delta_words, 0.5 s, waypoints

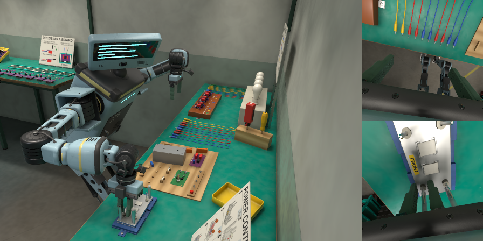R -172 697 696, -6 98 -18, 95 0 -31, 21. L -10 521 1444, 1 100 0, -31 1 -95, 110. Base. Camera 732, 2 43 90, 100 -4 0

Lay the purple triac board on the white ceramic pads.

R right 6 up 37 away 8 tipaway 0 L right 0 B500500500
